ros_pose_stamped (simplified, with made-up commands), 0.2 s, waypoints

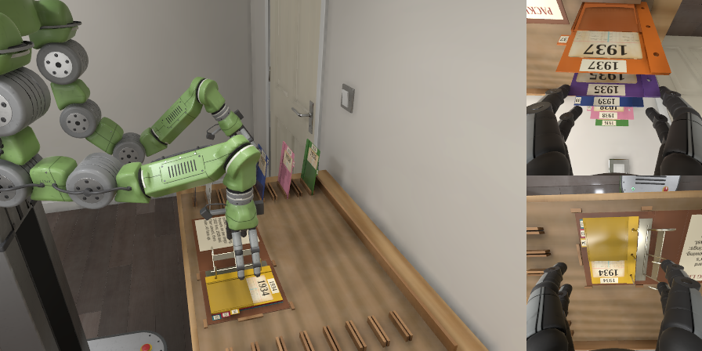R 510 -263 133, 0 0 -100, -6 100 0, 126, tips 18 -75 146, 18 75 146, -18 75 146, -18 -75 146. L 607 209 198, 56 3 -83, -6 100 0, 121, tips 19 69 147, 18 -69 146, -18 -58 148, -18 59 148. Base. Camera 427 -989 719, 16 87 -46, 98 -19 -1
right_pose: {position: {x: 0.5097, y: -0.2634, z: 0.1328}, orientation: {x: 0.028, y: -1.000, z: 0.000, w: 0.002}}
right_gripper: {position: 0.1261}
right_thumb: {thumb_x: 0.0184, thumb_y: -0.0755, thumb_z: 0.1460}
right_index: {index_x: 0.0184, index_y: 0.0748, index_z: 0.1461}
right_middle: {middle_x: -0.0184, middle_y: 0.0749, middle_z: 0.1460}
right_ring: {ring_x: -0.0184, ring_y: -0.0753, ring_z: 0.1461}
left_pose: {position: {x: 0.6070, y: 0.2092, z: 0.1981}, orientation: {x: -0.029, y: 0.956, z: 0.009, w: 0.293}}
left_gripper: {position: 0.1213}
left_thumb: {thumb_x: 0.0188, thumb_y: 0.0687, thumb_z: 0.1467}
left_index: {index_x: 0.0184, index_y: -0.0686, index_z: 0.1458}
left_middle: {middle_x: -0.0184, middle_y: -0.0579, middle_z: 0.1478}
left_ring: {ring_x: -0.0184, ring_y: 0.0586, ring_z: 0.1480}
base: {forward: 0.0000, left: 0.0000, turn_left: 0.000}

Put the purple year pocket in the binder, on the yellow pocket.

right_pose: {position: {x: 0.5091, y: -0.2635, z: 0.1332}, orientation: {x: 0.028, y: -1.000, z: -0.001, w: 0.003}}
right_thumb: {thumb_x: 0.0184, thumb_y: -0.0754, thumb_z: 0.1461}
right_index: {index_x: 0.0184, index_y: 0.0750, index_z: 0.1460}
right_middle: {middle_x: -0.0184, middle_y: 0.0750, middle_z: 0.1460}
right_ring: {ring_x: -0.0184, ring_y: -0.0746, ring_z: 0.1459}
left_pose: {position: {x: 0.6067, y: 0.2088, z: 0.1980}, orientation: {x: -0.029, y: 0.956, z: 0.010, w: 0.293}}
left_gripper: {position: 0.1068}
left_thumb: {thumb_x: 0.0188, thumb_y: 0.0636, thumb_z: 0.1481}
left_index: {index_x: 0.0184, index_y: -0.0616, index_z: 0.1480}
left_middle: {middle_x: -0.0184, middle_y: -0.0580, middle_z: 0.1477}
left_ring: {ring_x: -0.0184, ring_y: 0.0587, ring_z: 0.1479}
base: {forward: 0.0001, left: 0.0000, turn_left: 0.000}
